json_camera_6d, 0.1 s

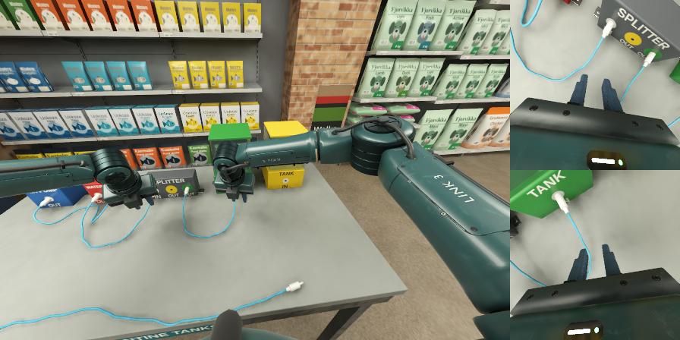R -52 94 574, 6 60 80, 99 6 -12, 27. L -347 104 532, -20 53 82, 89 -25 37, 27. Base. Camera 495, 0 -83 -56
{"right": {"position": [-0.052, 0.094, 0.574], "rotation": [0.123, -0.799, 0.588, 0.991, 0.063, -0.121], "gripper": 0.027}, "left": {"position": [-0.347, 0.104, 0.532], "rotation": [-0.402, -0.809, 0.429, 0.894, -0.246, 0.374], "gripper": 0.027}, "base": [0.000, 0.000, 0.000]}

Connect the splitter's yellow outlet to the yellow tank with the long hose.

{"right": {"position": [-0.038, 0.108, 0.544], "rotation": [0.220, -0.790, 0.572, 0.970, 0.115, -0.214], "gripper": 0.038}, "left": {"position": [-0.385, 0.122, 0.495], "rotation": [-0.491, -0.780, 0.388, 0.838, -0.302, 0.455], "gripper": 0.038}, "base": [0.000, 0.000, 0.000]}
